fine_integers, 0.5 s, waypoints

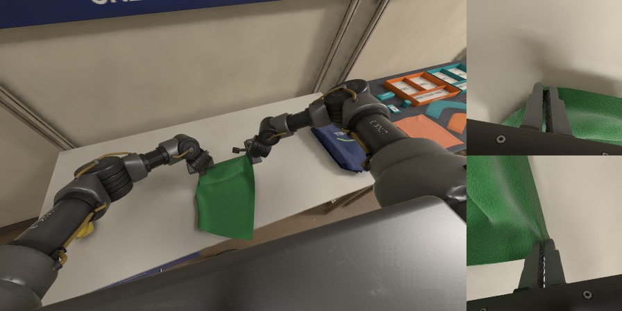R 584 -213 915, 46 3 -89, 88 5 46, 4. L 570 25 900, 40 3 -92, 8 -100 0, 6. Base. Head -14 54. Camera 121 -18 1605, 56 -14 -81, -25 -97 0
58382,-21280,91466,18999,20149,4956,410,57017,2539,89985,-30584,-1181,-6413,607,0,0,0,-2484,9499

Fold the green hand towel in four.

60233,-21241,92004,18262,19780,5869,0,58242,2689,91996,-29873,-1234,-8820,728,5,0,2,-2493,9495
